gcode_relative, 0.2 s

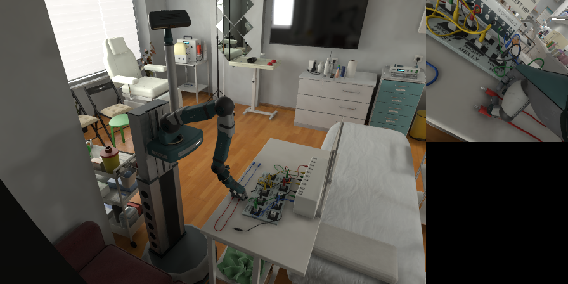R 442 91 858, -1 10 -99, 100 5 0, 9, tips 17 30 106, 18 64 108, 6 43 74. Base. Camera 1026 -962 1915, -51 71 -49, 82 57 -3

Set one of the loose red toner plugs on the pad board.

G91 G1 X0.8 Y3.3 Z-12.5 A-0.6 B0.2 C1.3 S1.9
M100 (thumb) 0.1 4.8 0.0
M100 (index) 0.0 -4.9 0.1
